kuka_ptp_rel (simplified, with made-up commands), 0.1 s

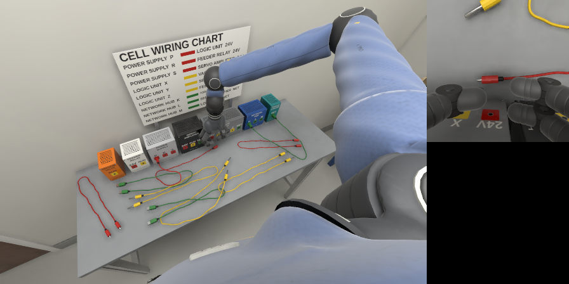R joints 91 50 -115 112 -67 -9 61, 656 -303 85, 0 1 -100, 0 100 1, 22, tips 0 -23 158, 15 22 160, -15 22 160. Torso joints 840. Base. Head -26 52. Camera 125 -41 829, 56 -27 -79, -44 -90 0

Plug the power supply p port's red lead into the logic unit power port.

PTP_REL {A1 -0.28, A2 0.18, A3 -0.08, A4 -0.39, A5 0.29, A6 -0.11, A7 -0.57}
GRIP(24.3)
SET_thumb({thumb_x 0.0, thumb_y -2.0, thumb_z 0.0})
SET_index({index_x 0.0, index_y 1.9, index_z 0.0})
SET_middle({middle_x 0.0, middle_y 1.9, middle_z 0.0})
